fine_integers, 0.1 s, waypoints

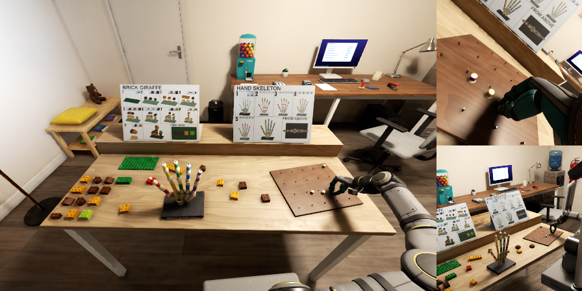R 444 -388 795, 1 14 -99, 100 -3 0, 5, tips 13 30 105, 20 46 105, 5 48 106. Base. Camera 25 151 1415, 78 -6 -62, -7 -100 0
44445,-38823,79485,-21880,-21133,-1563,483,1272,2991,10499,2006,4624,10525,485,4844,10576,0,0,0

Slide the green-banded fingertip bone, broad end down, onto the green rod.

44484,-36494,83231,-21928,-21124,-1545,0,1347,3524,10302,1949,4455,10542,475,4513,10448,27,49,0
